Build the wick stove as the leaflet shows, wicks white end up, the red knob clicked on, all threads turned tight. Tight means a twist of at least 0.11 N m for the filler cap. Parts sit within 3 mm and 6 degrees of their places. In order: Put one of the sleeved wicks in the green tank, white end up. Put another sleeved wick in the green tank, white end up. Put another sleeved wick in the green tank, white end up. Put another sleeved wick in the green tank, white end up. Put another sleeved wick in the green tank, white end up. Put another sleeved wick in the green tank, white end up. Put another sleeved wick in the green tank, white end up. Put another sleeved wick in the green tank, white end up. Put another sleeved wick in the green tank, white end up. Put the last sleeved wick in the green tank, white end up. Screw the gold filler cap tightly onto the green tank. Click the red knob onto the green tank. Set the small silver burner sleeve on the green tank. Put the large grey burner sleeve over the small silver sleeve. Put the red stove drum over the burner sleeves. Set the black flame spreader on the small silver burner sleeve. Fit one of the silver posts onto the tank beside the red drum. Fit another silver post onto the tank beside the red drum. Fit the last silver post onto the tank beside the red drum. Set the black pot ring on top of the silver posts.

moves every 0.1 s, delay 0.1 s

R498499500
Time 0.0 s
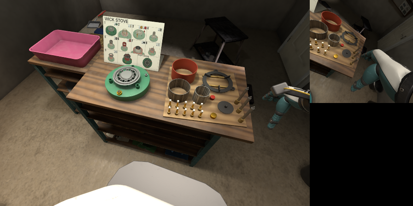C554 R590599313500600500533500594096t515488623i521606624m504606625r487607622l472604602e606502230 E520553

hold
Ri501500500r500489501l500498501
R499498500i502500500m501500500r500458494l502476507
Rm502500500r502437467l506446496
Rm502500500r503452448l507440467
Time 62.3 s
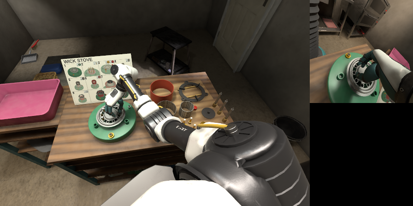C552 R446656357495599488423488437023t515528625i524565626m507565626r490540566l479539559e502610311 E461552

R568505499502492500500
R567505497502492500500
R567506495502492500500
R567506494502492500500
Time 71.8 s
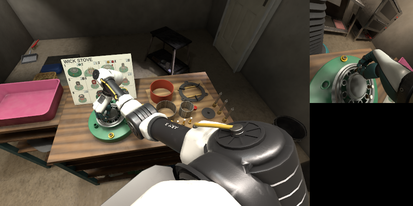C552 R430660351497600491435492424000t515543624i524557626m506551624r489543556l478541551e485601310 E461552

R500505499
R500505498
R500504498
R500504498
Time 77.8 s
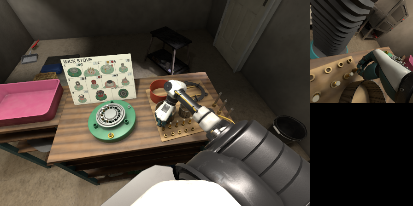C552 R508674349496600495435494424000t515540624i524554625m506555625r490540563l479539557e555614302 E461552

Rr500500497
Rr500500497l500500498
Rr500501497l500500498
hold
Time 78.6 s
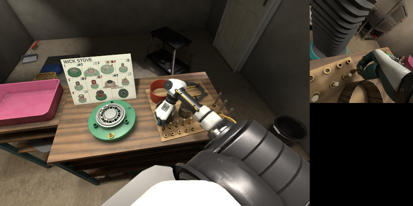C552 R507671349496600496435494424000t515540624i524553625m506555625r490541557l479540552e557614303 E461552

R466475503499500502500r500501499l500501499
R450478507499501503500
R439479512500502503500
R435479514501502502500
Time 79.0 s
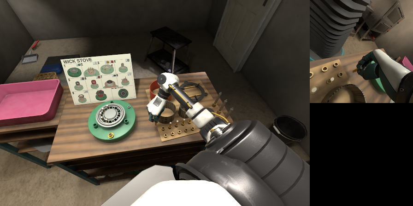C552 R493662351494600495435492425000t515540624i524553625m506555625r490542556l478542551e550615305 E461552

R436478513501502501500
R436477511502502501500
R436478507
R434478503
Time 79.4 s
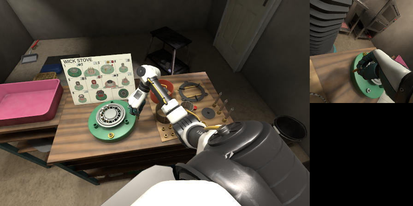C552 R466653357492600496433492426000t515540624i524553625m506555625r490542556l478542551e520615309 E461552

R435483496501499498500
R437489489501498497500
R446498484500498497500
R462506484500498497500
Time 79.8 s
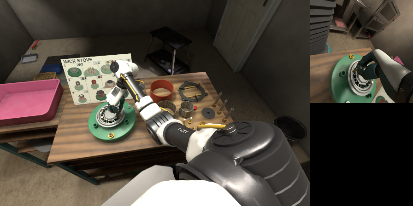C552 R445649355494600496434494425000t515540624i524553625m506555625r490542556l478542551e501611309 E461552

R479509488500498498500
R492506493
hold
hold
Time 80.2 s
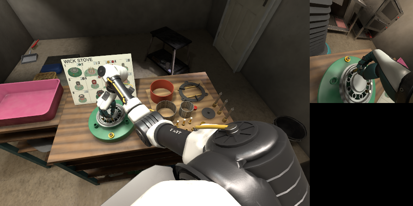C552 R437652351497600496435495424000t515540624i524553625m506555625r490542556l478542551e492608307 E461552

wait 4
R500498498
hold
hold
hold
R501500499499500501500
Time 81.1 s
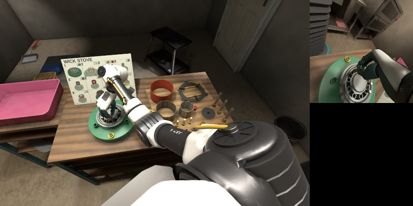C552 R437652351497600496435495424000t515540624i524553625m506555625r490542556l478542551e492608307 E461552

R502501501499500503500
R502503502499500503500
R501504501499500502500
R500504499
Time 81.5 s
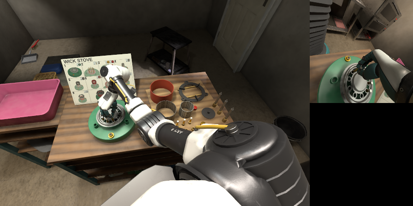C552 R438654352494600495436492424000t515540624i524553625m506555625r490542556l478542551e493609307 E461552

R499504498
R499504498
R500504498
R500504499
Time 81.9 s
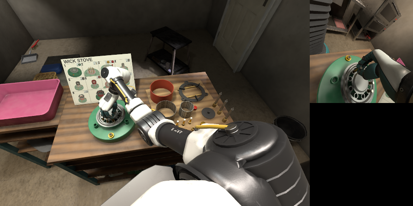C552 R438656352494600494436491424000t515540624i524553625m506555625r490542556l478542551e493608308 E461552

R500504499
R500504499
R500504498
R500504498
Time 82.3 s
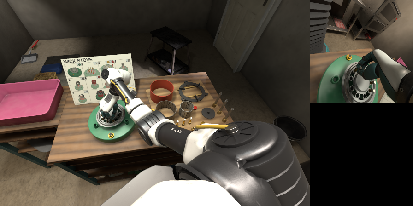C552 R438658352493600494436491424000t515540624i524553625m506555625r490542556l478542551e493608308 E461552

R500504498
R500504499
R500504499
R500504499
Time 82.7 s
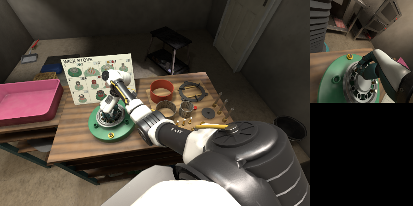C552 R438660352494600494436491424000t515540624i524553625m506555625r490542556l478542551e493608308 E461552

R500504499
R500504499
R500505498
R499504498
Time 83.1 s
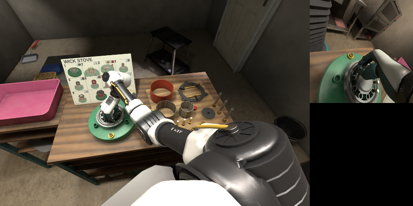C552 R438663352494600494436491424000t515540624i524553625m506555625r490542556l478542551e493608308 E461552

hold
hold
hold
Rt501509497i498495498
Rt501503498i499500499m500499498r500499502l501499502
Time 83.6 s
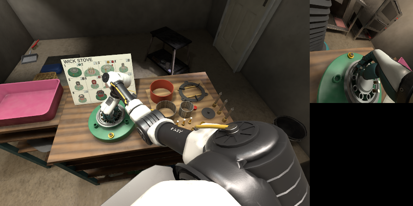C552 R437663352493600494436491424000t515540624i524553625m506555625r490542556l478542551e492608308 E461552

Rt500495500i500506500m500505500r500499504l500499504
Rt500491500i501509500m501507500r500498508l501498507
Rt500490501i500508500m501507501l500498506
Rt500494501r499500504
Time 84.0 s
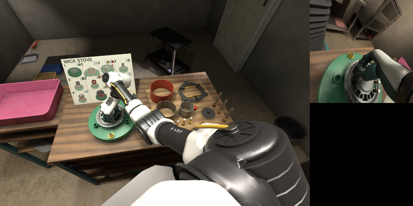C552 R438664352494600494435491424012t515534624i524561625m506561625r490540563l479539557e493608308 E461552

Rt500498500i499501500m500501500r500500502l500500502
hold
R500495499t500501500r500500501
R500487499
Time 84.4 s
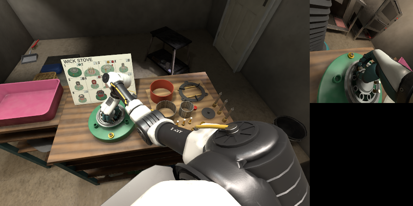C552 R438664352494600494436491424018t515530624i523563625m507563625r490540566l478539560e493608308 E461552

R503480499t500498500i500502500m500502500
R510477500
R522482502t500498500
R539489504
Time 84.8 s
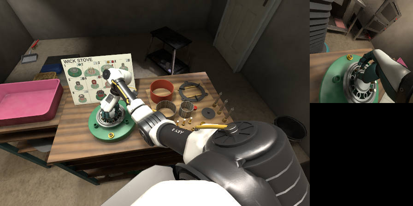C552 R440657352493600494436492424021t515529624i523565625m507565625r490540566l478539560e494609308 E461552

R554497505
R562503504
R564506502
R565507499
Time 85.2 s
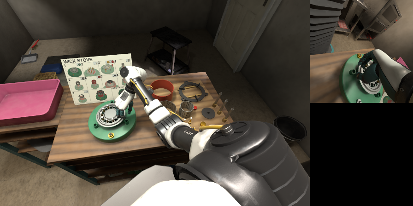C552 R460657354493600495436492424022t515528624i523565625m507565625r490540566l478539560e509615308 E461552

R564506497500500499500
R563506495
R563506493500500499500
R564506492500500499500
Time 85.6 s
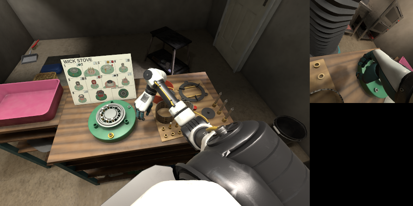C552 R484660353494600495435492424022t515528624i523565625m507565625r490540566l478539560e533617307 E461552

R564505493
R561506495500500499500
R555508497500500498500
R540513499
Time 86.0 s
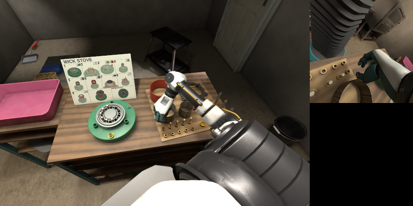C552 R508662351495600495435493424022t515528624i523565625m507565625r490540566l478539560e559610306 E461552

R525516501501500499500
R510518501
R503518500
R499518499
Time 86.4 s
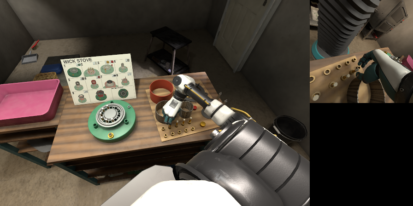C552 R517669352496600496435495424022t515528624i523565625m507565625r490540566l478539560e566607305 E461552

R499515499
R499508499
hold
hold
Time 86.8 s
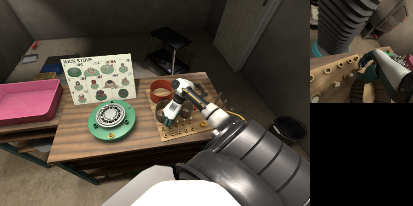C552 R518674352496600496435495424022t515528624i523565625m507565625r490540566l478539560e562610304 E461552

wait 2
R499498501t500505500i500496500m500495500
hold
R499498501i500496500m500495500
Rt500504500i500496500m500495500
Ri500496500m500495500
